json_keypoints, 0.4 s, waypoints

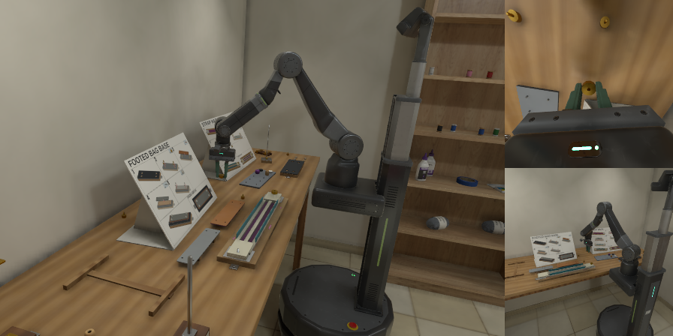R 580 156 53, 0 0 -100, 98 19 0, 25. Base. Camera 68 1531 571, 25 -92 -31, -96 -28 6
{"arm": {"points": [579.2, 156.5, 173.1, 557.2, 151.8, 53.0, 601.8, 160.4, 53.1]}, "base": [0.0, 0.0, 0.000]}

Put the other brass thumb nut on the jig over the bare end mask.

{"arm": {"points": [547.1, 224.2, 208.0, 538.8, 219.2, 88.0, 556.4, 228.5, 88.0]}, "base": [0.4, 0.3, 0.000]}
